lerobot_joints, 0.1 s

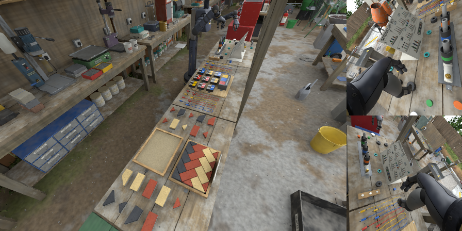R joints 14 80 33 97 109 -107 -29, 372 -479 424, 0 1 -100, 71 71 0, 27, tips 15 26 124, 23 68 126, 7 68 125, -10 40 66, -21 39 59. L joints 28 58 -16 120 81 -80 -14, 456 253 217, 0 -1 -100, -60 80 0, 44, tips 15 -18 125, 24 -76 125, 7 -77 125, -10 -40 66, -22 -39 60. Torso joints 732. Base. Camera 731 -2422 959, -33 61 -72, 90 43 -5
{"right_j1.pos": 14.1, "right_j2.pos": 79.7, "right_j3.pos": 33.1, "right_j4.pos": 96.6, "right_j5.pos": 108.6, "right_j6.pos": -107.4, "right_j7.pos": -28.6, "right_grip.pos": 28, "right_thumb_x.pos": 15.4, "right_thumb_y.pos": 25.8, "right_thumb_z.pos": 124.4, "right_index_x.pos": 23.4, "right_index_y.pos": 67.7, "right_index_z.pos": 125.5, "right_middle_x.pos": 6.7, "right_middle_y.pos": 68.1, "right_middle_z.pos": 125.2, "right_ring_x.pos": -10.1, "right_ring_y.pos": 39.9, "right_ring_z.pos": 65.6, "right_little_x.pos": -21.4, "right_little_y.pos": 39.0, "right_little_z.pos": 59.4, "left_j1.pos": 27.6, "left_j2.pos": 57.9, "left_j3.pos": -16.1, "left_j4.pos": 119.7, "left_j5.pos": 80.5, "left_j6.pos": -80.0, "left_j7.pos": -13.9, "left_grip.pos": 46, "left_thumb_x.pos": 14.8, "left_thumb_y.pos": -17.7, "left_thumb_z.pos": 124.5, "left_index_x.pos": 23.8, "left_index_y.pos": -76.2, "left_index_z.pos": 125.2, "left_middle_x.pos": 6.6, "left_middle_y.pos": -76.7, "left_middle_z.pos": 125.3, "left_ring_x.pos": -9.9, "left_ring_y.pos": -40.0, "left_ring_z.pos": 66.0, "left_little_x.pos": -21.6, "left_little_y.pos": -38.8, "left_little_z.pos": 59.8, "t1.pos": 732.5, "forward.pos": 0.0, "left.pos": 0.0, "turn_left.pos": 0.0}

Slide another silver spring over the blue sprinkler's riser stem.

{"right_j1.pos": 14.1, "right_j2.pos": 79.3, "right_j3.pos": 33.6, "right_j4.pos": 96.4, "right_j5.pos": 108.3, "right_j6.pos": -107.9, "right_j7.pos": -28.8, "right_grip.pos": 29, "right_thumb_x.pos": 15.3, "right_thumb_y.pos": 25.9, "right_thumb_z.pos": 124.4, "right_index_x.pos": 23.3, "right_index_y.pos": 67.7, "right_index_z.pos": 125.6, "right_middle_x.pos": 6.7, "right_middle_y.pos": 68.1, "right_middle_z.pos": 125.2, "right_ring_x.pos": -10.1, "right_ring_y.pos": 39.9, "right_ring_z.pos": 65.2, "right_little_x.pos": -21.1, "right_little_y.pos": 39.0, "right_little_z.pos": 59.4, "left_j1.pos": 28.1, "left_j2.pos": 57.6, "left_j3.pos": -16.4, "left_j4.pos": 119.9, "left_j5.pos": 80.3, "left_j6.pos": -80.3, "left_j7.pos": -13.6, "left_grip.pos": 46, "left_thumb_x.pos": 14.9, "left_thumb_y.pos": -17.7, "left_thumb_z.pos": 124.5, "left_index_x.pos": 23.7, "left_index_y.pos": -76.7, "left_index_z.pos": 125.2, "left_middle_x.pos": 6.6, "left_middle_y.pos": -76.8, "left_middle_z.pos": 125.2, "left_ring_x.pos": -9.9, "left_ring_y.pos": -39.9, "left_ring_z.pos": 65.9, "left_little_x.pos": -21.5, "left_little_y.pos": -38.9, "left_little_z.pos": 59.5, "t1.pos": 732.5, "forward.pos": 0.0, "left.pos": 0.0, "turn_left.pos": -3.9}
